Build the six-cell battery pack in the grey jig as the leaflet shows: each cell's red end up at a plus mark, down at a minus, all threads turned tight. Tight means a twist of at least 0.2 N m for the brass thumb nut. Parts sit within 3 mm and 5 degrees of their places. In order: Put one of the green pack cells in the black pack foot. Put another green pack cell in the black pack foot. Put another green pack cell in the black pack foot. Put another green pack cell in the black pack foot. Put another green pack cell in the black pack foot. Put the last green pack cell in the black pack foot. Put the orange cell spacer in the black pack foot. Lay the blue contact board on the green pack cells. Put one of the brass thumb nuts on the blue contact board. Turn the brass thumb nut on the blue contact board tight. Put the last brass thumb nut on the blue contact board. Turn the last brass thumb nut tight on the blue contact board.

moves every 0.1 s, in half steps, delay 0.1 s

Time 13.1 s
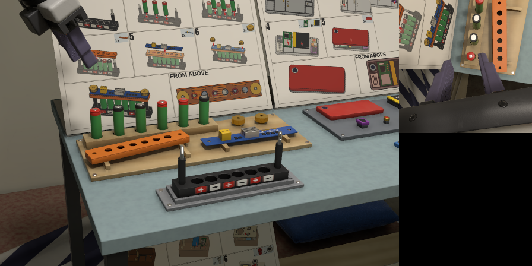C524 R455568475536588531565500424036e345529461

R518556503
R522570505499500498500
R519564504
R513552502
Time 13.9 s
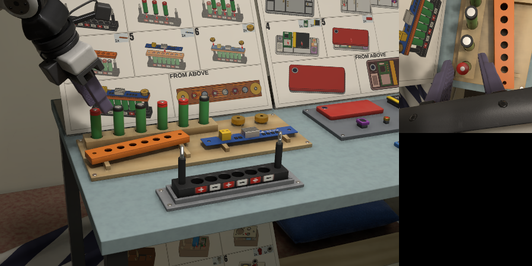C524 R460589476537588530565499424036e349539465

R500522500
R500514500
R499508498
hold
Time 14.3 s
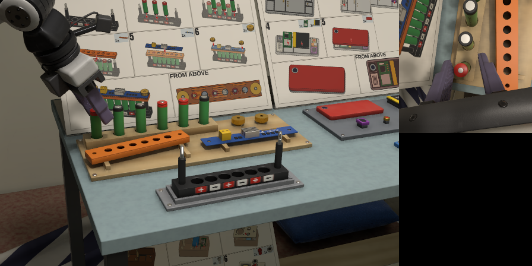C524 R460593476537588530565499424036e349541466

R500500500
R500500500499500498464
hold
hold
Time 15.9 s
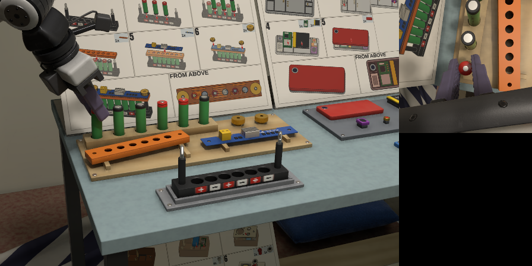C524 R460591477536588531565500424018e348541466

R513416490
R523416481500504500500
R543432464500510500500
R562460445500514500500
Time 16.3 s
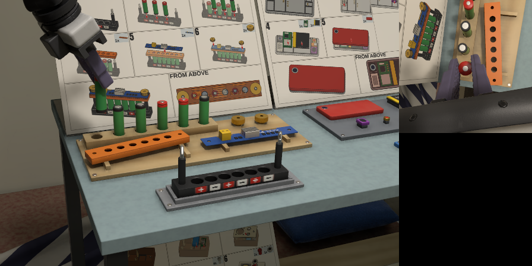C524 R464575473538588530563499423017e351533466

R576482434500518500500
R584494427500518500500
R583498425499518498500
R582500423499520498500
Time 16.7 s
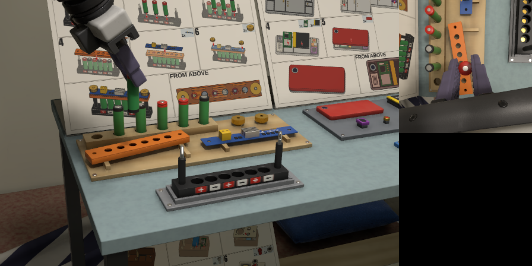C524 R480571458541588525553499415017e368527473

R581500426500520500500
R579500427502518499500
R577504431501516497500
R561518446499514498500
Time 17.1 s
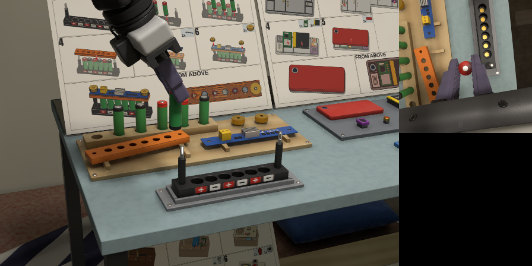C524 R497571442544588519541499409017e390523477

R541536460500510500500
R521554480500506500500
R506562491
R499552498
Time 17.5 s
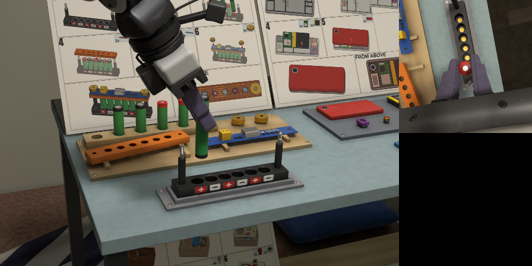C524 R505580435545588516535499406017e404525477

R497534499
R498516501
hold
hold
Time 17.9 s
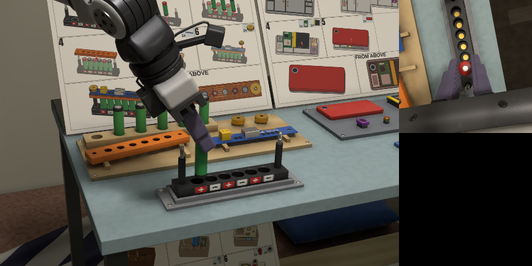C524 R505586435546588516535499406017e405529478

hold
R498502501
R495504503
R492504503
R492504503
R497508502
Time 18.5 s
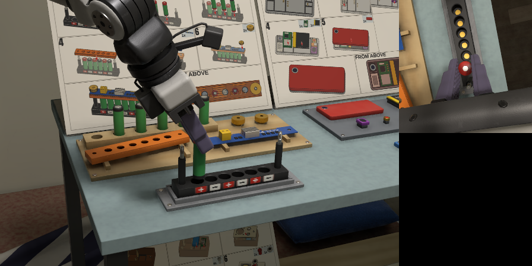C524 R504587436546588516535499406017e403530478

R498512501
R500516500
R500518500
R500518500
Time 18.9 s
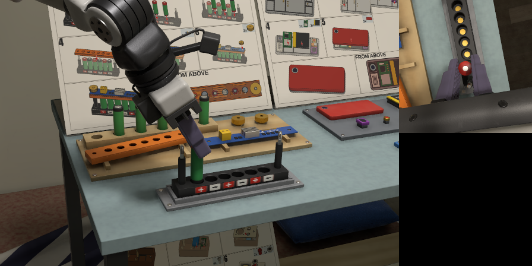C524 R504589436546588516535499406017e403531478

R500512500
R500506500
hold
hold
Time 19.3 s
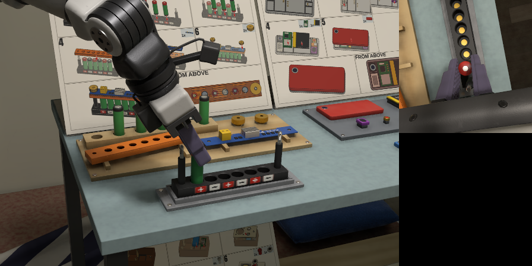C524 R504592436546588516535499406017e403532479

R500502500500500500517
hold
hold
R500500500
hold
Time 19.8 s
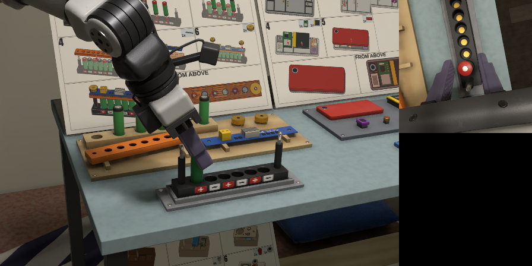C524 R504592436546588516535499406034e403532479

hold
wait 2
R500486500
R500470500500500500503
R501448502e494468494
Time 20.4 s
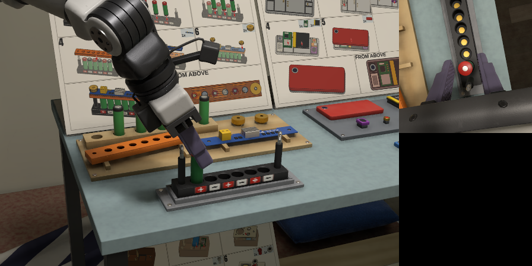C524 R504591436546588516535499406034e403532479

R499434506e490462492
R495444522500496500500e478472495
R487468543500490500500
R478490570502486499500
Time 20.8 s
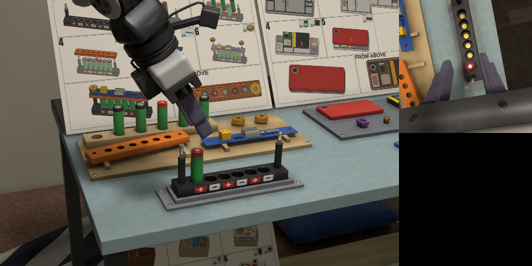C524 R503579438546587516536499407037e400525477

R473500590502484499500
R468506600502480499500
R467508603502480499500
R467510603502480499500
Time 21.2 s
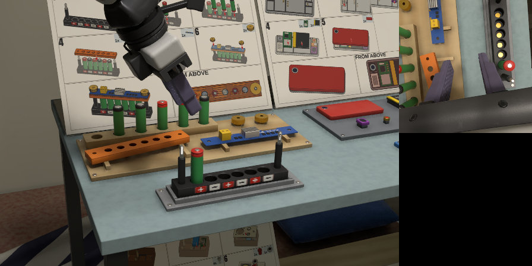C524 R498578456544587522547499412037e388526477

R468510600502480499500
R469508597502480499500
R472506591502482499500
R478506568502488499500
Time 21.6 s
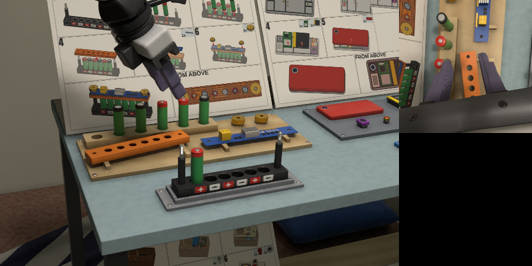C524 R491580477541586529559499420037e378529476

R486504542502492499500
R493500519
R499500506
hold
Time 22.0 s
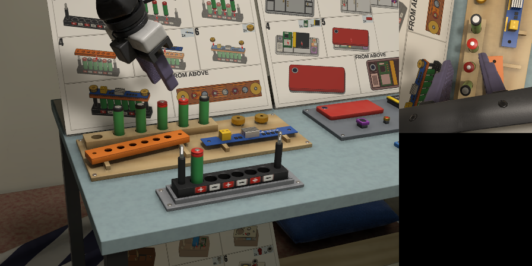C524 R487581487539586533565499424037e374531475

hold
R501518497
R501538497
R501554497
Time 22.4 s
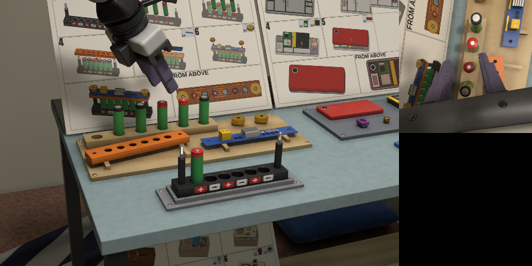C524 R487583487539586533565500424037e374531476

R501556497
R499542498
R499524498
R500510500
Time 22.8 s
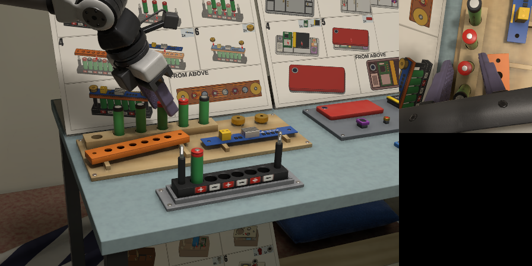C524 R488593487539586533565500424037e375537477

R500504500
hold
R500500500501500502463
hold
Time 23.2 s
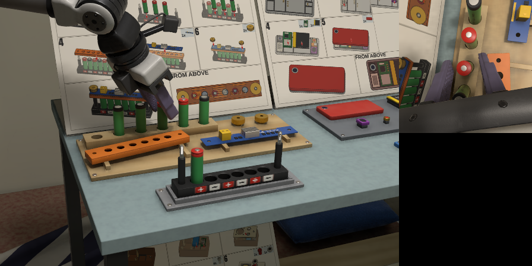C524 R488594487539586533565500424037e375537477

hold
hold
hold
hold
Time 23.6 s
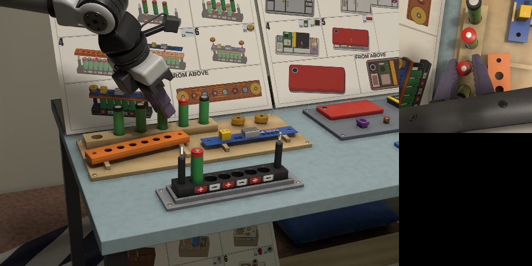C524 R488594487539586533565500424018e375537477

hold
hold
R500486500
R500470500
R500442500
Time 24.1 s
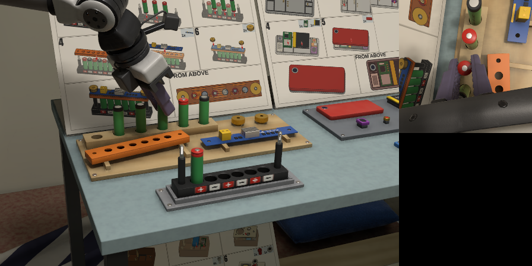C524 R488592487539586533565500424017e375537477

R504422495
R513418480500504500500
R526428458500508500500
R538454436500514500500
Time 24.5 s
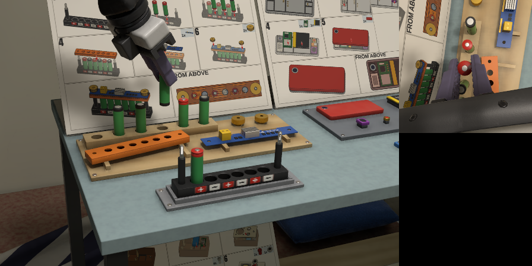C524 R489577484539586532563500423017e376529476

R546478419500518500500
R552492409498518501500
R553496408498518501500
R553498408499520498500
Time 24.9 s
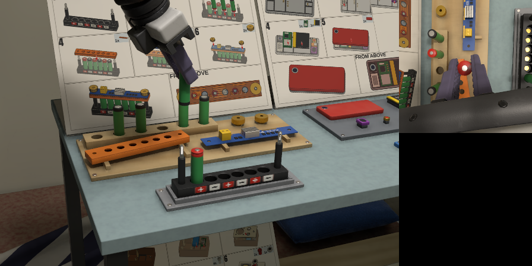C524 R499572467542586527553500415017e386525476

R552500409499520498500
R548502411500520500500
R545508418500518500500
R535522438500514500500
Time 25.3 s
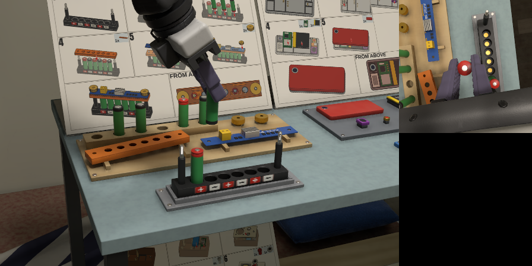C524 R510572447546586521540500409017e401523477

R522540460500508500500
R511554479499504498500
R502560492
R497548499
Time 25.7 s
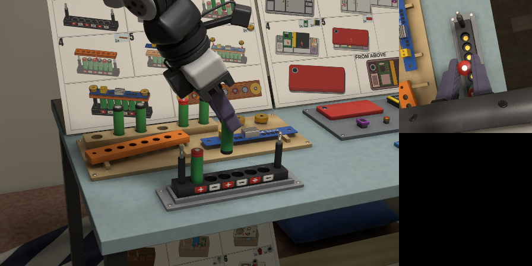C524 R515582440547586518536500407017e410526477

R498532501
R500514500
R500504500
hold
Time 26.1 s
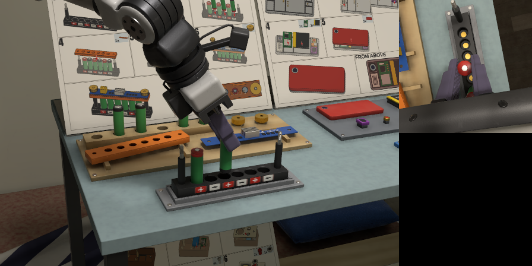C524 R515587440548586518536500407017e410530477

hold
R498502501
R497506499
R497510499
R498512501
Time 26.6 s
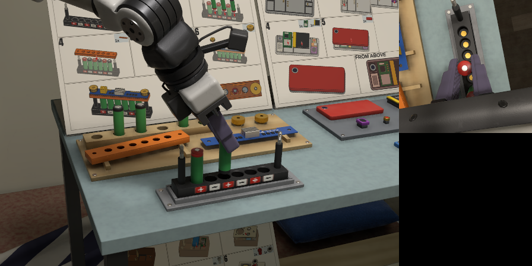C524 R514588440548586518536500407017e410530478

R500516500
R499520498
R499520498
R500514500
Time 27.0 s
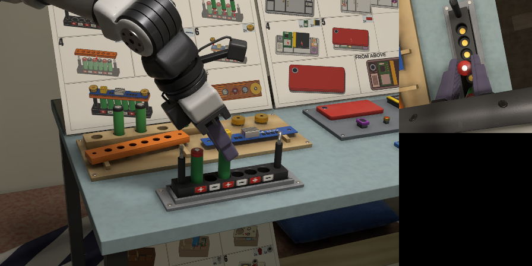C524 R514592440548586518536500407017e410532478

R500508500
hold
hold
R500502500501500502517
hold
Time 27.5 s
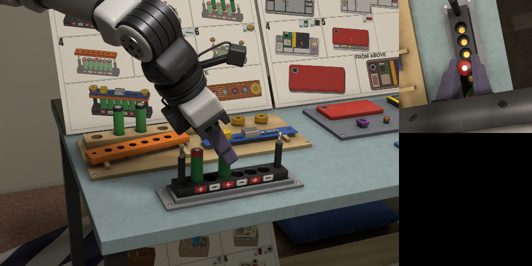C524 R514593440548586518536500407017e410533478

hold
hold
hold
hold
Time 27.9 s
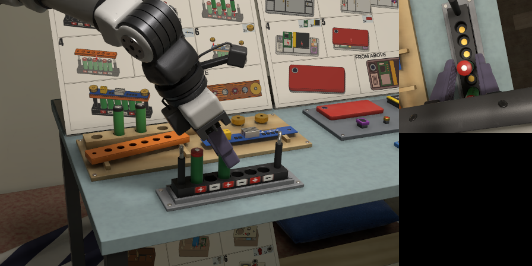C524 R514594440547586518536500407034e411533478

hold
hold
R500486500e497488499
R500468500500500500503e494480499
R499446503e492470495
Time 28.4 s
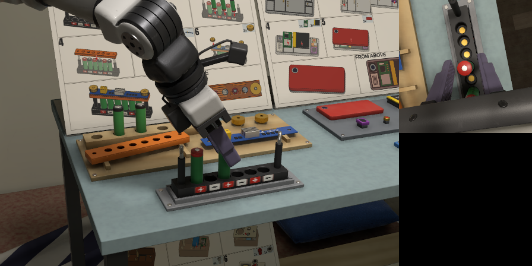C524 R514592440547586518536500407034e411532478

R499434506e487464494
R493446523500496500500
R487466543499490498503
R478486570499486498500
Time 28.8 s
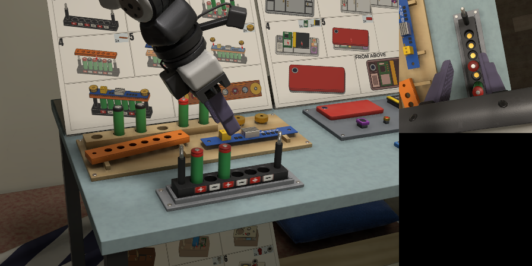C524 R513580443547586519537500407037e408526477

R471498589500484500500
R467504598500482500500
R466504601500480500500
R467506603500480500500
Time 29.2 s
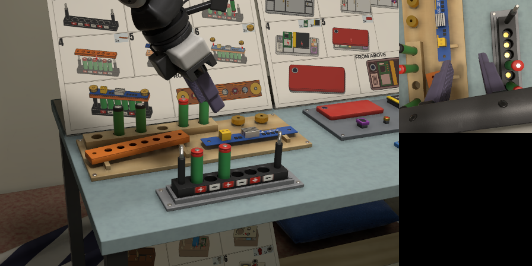C524 R507579462545586524549499413037e396526478

R467506603502480499500
R469504597502480499500
R470504587500482500500
R477502566500488500500
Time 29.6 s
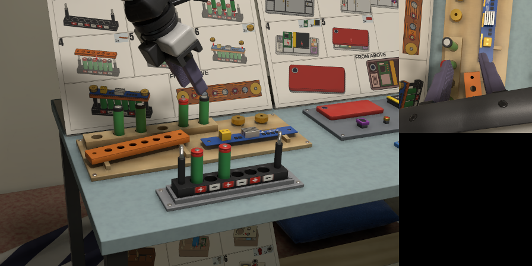C524 R500580483541586531561499421037e387529477

R486502542502492499500
R493500519
R499500506500498500500
hold
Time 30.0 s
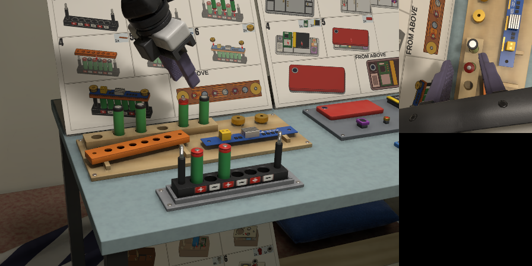C524 R497581491540585533565499424037e383530477

hold
R499512498
R499524498
R501540497
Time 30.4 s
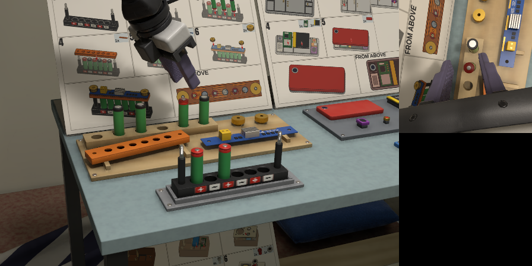C524 R497582491540586533565499424037e383530477

R501552497
R501548497
R499536498
R500522500
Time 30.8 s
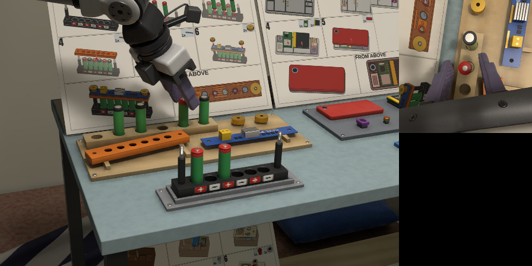C524 R497592490540586533565499424037e384535478

R498514501
hold
hold
R502500499500500500463
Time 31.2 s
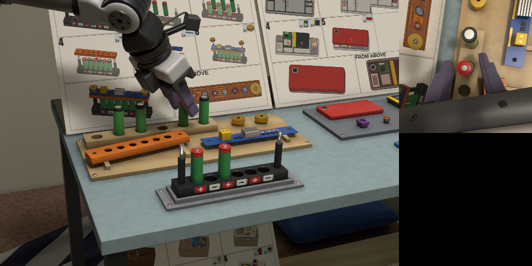C524 R497594491540586533565499424037e384536478

hold
R500500500
hold
hold
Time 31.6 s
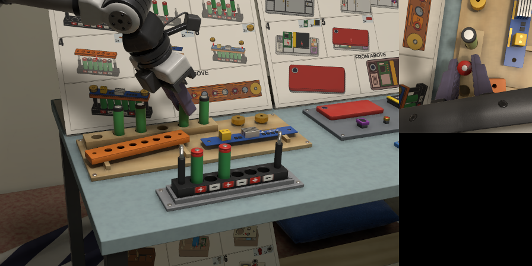C524 R497594491540586533565499424018e384536478

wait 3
R500486500
R500468500
R502442499
R504422495500502500500
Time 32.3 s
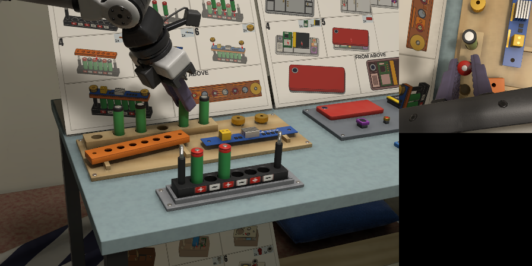C524 R497591490540586533565499424017e384535478

R513418480500506500500
R525428461500508500500
R538454436501512502500
R548478418501518502500
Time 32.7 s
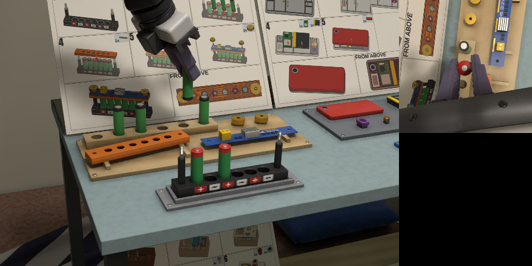C524 R500575486541585532562499422017e386527477

R553492411500520500500
R553496408499520498500
R553500408499520498500
R553500411500520500500
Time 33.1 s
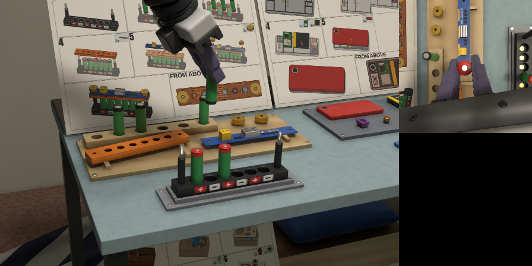C524 R510572468545586526551500414017e397524477

R551502412500518500500
R546506419500516500500
R535522438500514500500
R522540460500510500500
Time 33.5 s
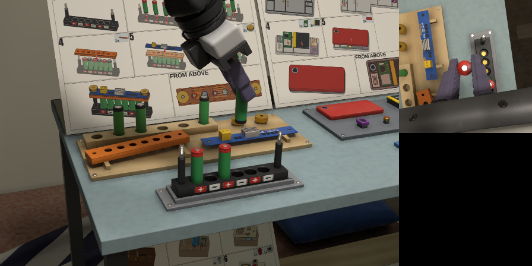C524 R521573449548586520539500408017e411523476

R511556479
R503560493
R499548498
R499532498
